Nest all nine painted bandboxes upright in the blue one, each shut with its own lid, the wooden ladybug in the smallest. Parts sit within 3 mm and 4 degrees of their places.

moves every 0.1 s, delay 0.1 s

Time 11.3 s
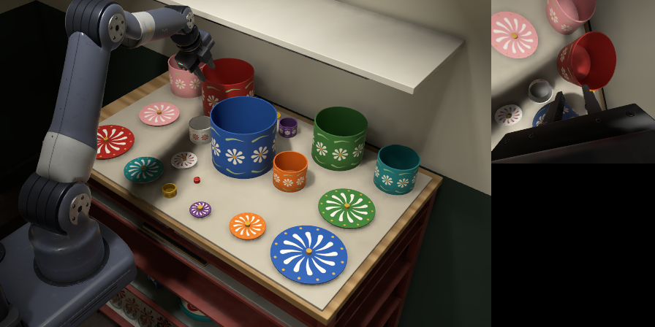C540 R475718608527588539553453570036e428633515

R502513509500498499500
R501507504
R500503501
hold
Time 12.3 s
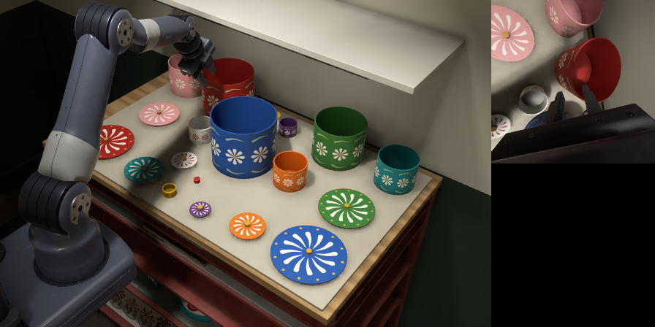C540 R475723612527588539551452572036e429636517

R500499498
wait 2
R501509503
R502518506500499501500
R502522506
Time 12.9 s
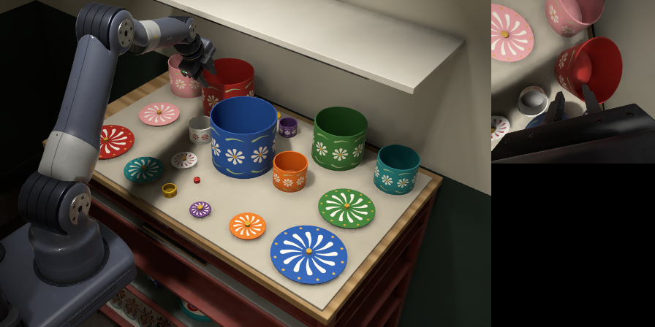C540 R476727613526588539550453572036e430638520

R502520503500500500493
R501516501
R501511500
R501505500
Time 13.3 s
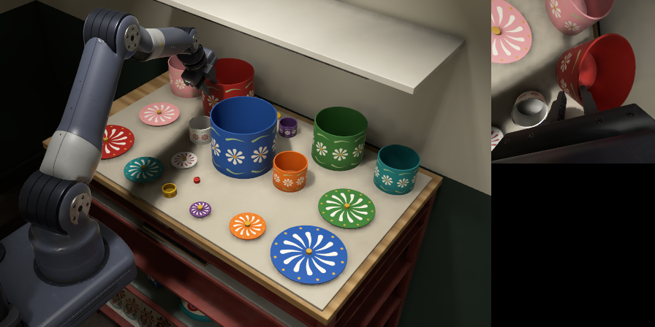C540 R476735614526588539550453572029e431642523

hold
hold
R500499498500500500471
hold
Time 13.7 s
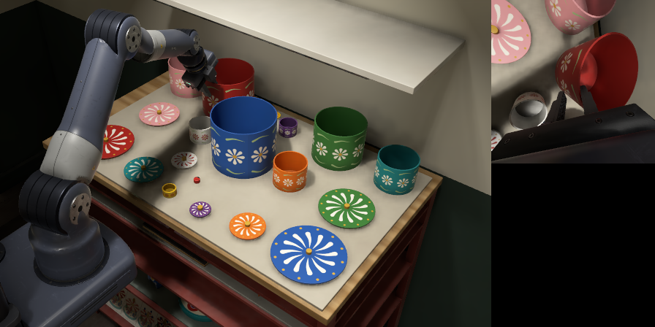C540 R477735615526588539550453572025e432642523

hold
hold
hold
hold
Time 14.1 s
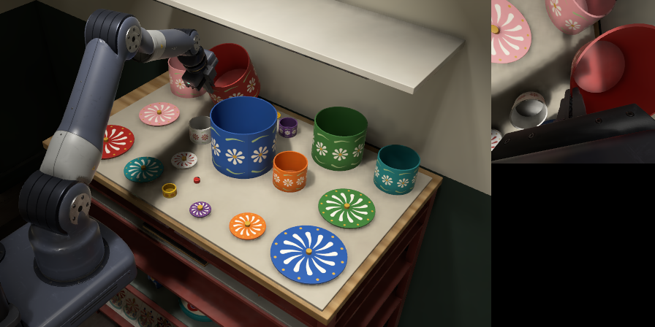C540 R476736614526589538551454573002e432643523

hold
hold
hold
R496490493
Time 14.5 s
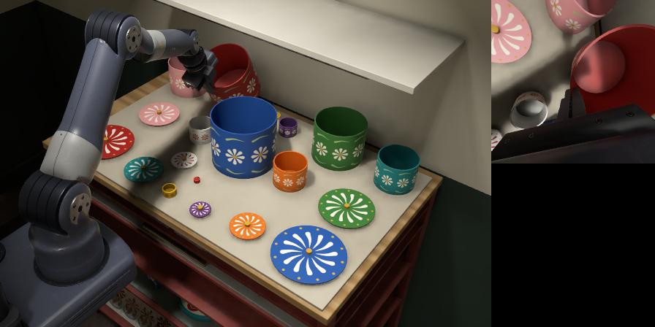C540 R476735614526589539551453573002e432642523

R493481486500500501500
R491470480500501501500
R492464477500502502500
R492458474500503502500
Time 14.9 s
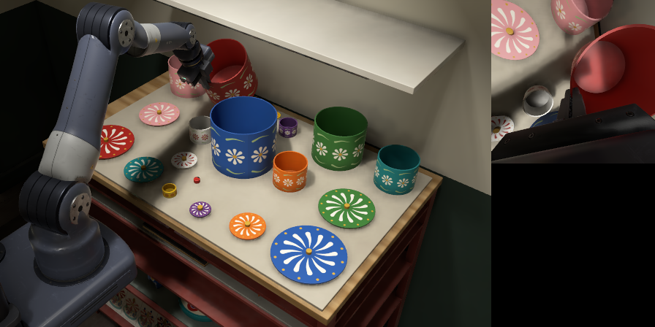C540 R474727608525589538552454572002e429637518

R495456472499503503500
R497455471498503503500
R498456471497503503500
R501457469497503504500
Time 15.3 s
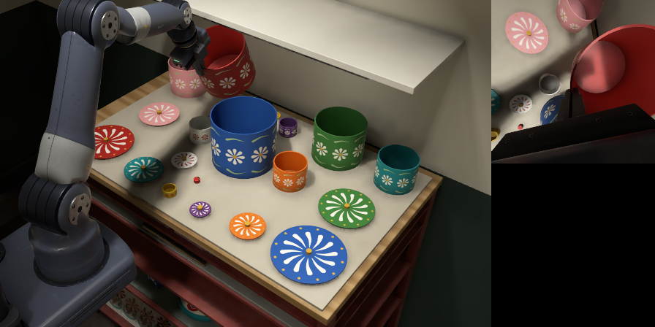C540 R471706595522592534558460571002e424624503

R505459466496502505500
R510466461493502506500
R514473457491502506500
R518480455490502507500
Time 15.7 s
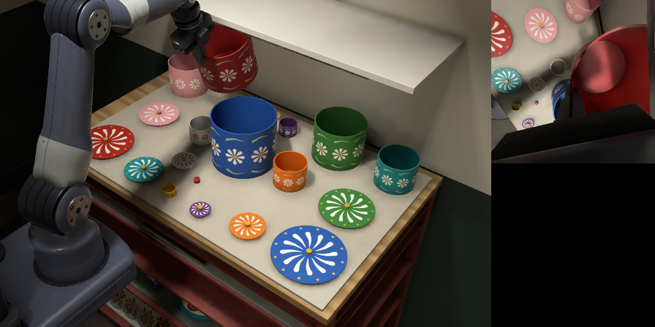C540 R474693582516595526563470572002e423620495

R521485453489502508500
R521492454490502508500
R519497457491501507500
R516503464492500505500
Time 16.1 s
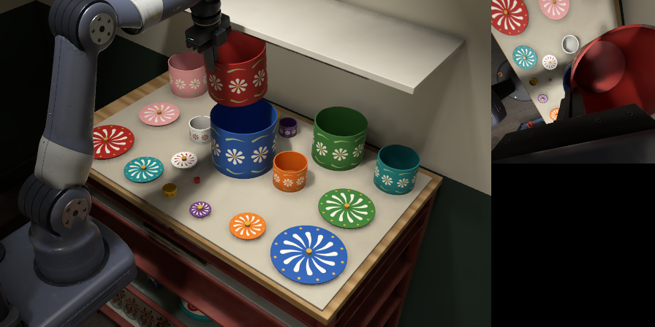C540 R483687560503600509567491574002e428619489

R513508473493500504500
R508512482
R504512490498500501500
R502507495
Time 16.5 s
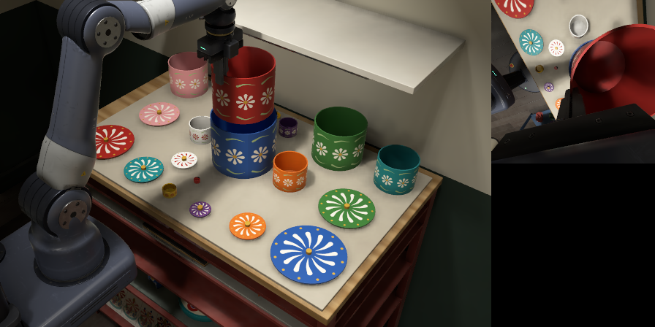C540 R487692552498600502567500574002e431620489

R501503499
hold
hold
hold
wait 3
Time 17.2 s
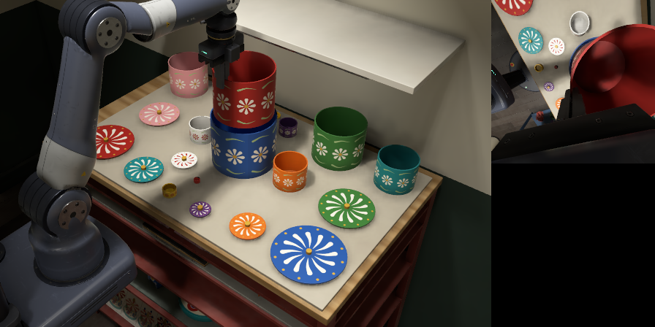C540 R487693552498600501567500574002e431620489

hold
R499508500
R499517501
R500526501500500501500
R501532501
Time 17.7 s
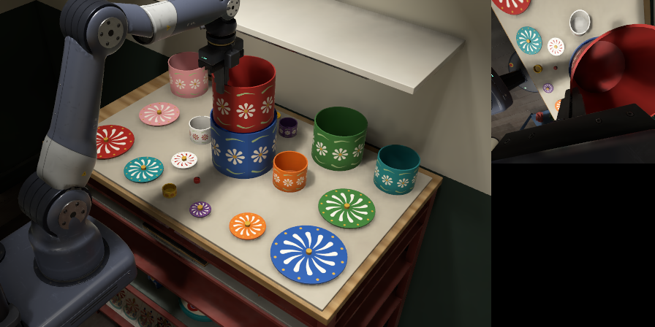C540 R487700552498600501567501574002e432621491

R502536501499500501500
R502535501499500501500
R502532501499500501500
R501527500
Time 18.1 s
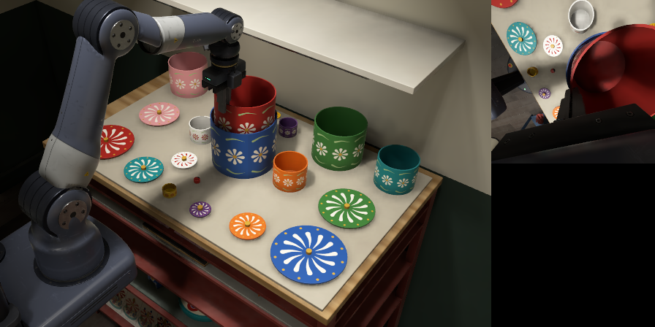C540 R487714553496600500567503574002e436624494

R501521501500500500500
R501517501
R501513500
R500512499
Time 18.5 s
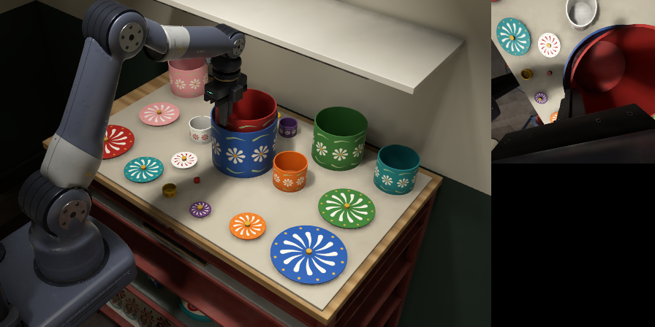C540 R488724554495600499567504574002e439627498

R499513499
R499515499
R499515499
R499512499500500500510
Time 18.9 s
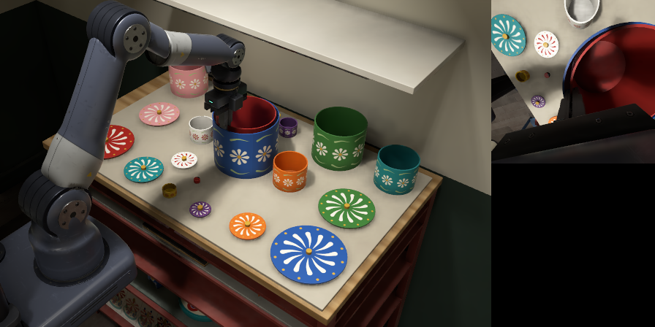C540 R488730553496600499567503574002e441629500

R500506499500500500506
R500502499
hold
hold
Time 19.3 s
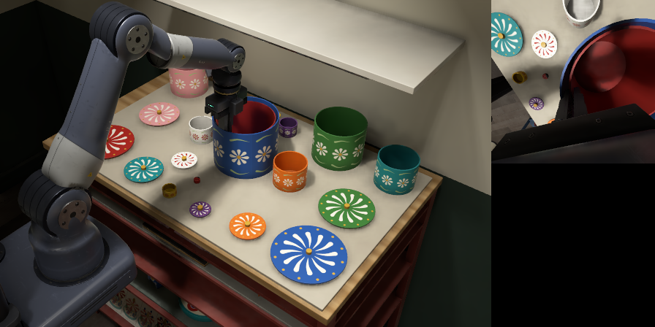C540 R488732554496600499567503574006e441629500

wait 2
R499494499
R499488499
R500485499
R500486499
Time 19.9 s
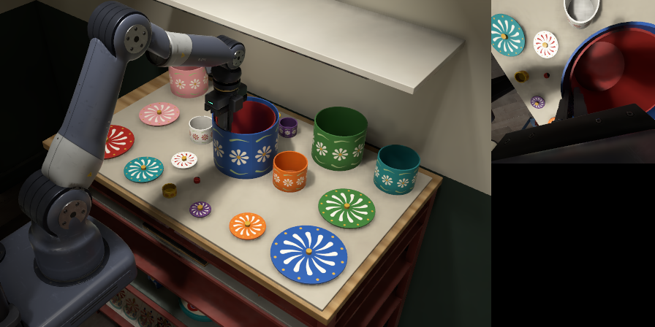C540 R488729554496600499567504574006e441629500

R500490499
R501495500
R508498505501496498500
R515499509502492497500
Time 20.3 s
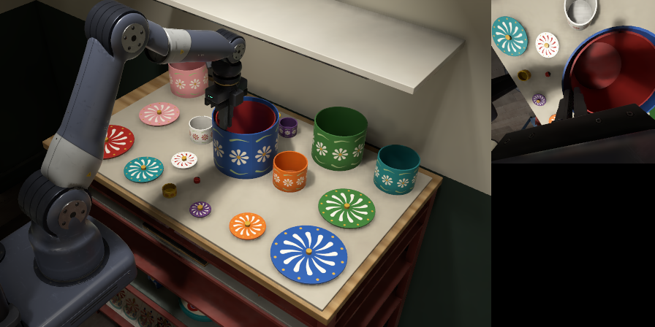C540 R489725555497600500566502575006e440628499

R512503507501493497500
R504508502
R499509499
R498509497
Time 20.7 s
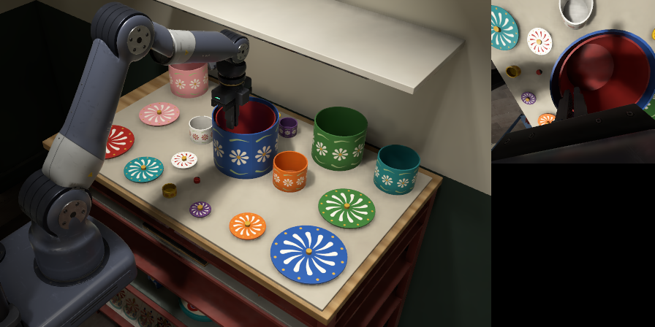C540 R492728557499600500561500579006e442630501

R496505494
R495501493
R496499494
R497499495
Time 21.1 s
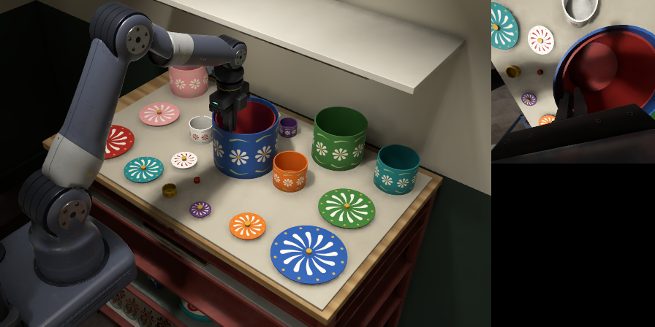C540 R491730555499600500561500579006e441629500

hold
hold
R500499500
R500498500
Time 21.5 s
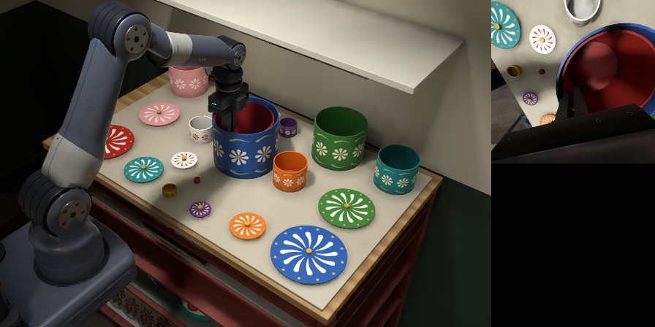C540 R490729554499600500561500579006e441629500

hold
hold
hold
R501488499500501500500
R502477499501502500500
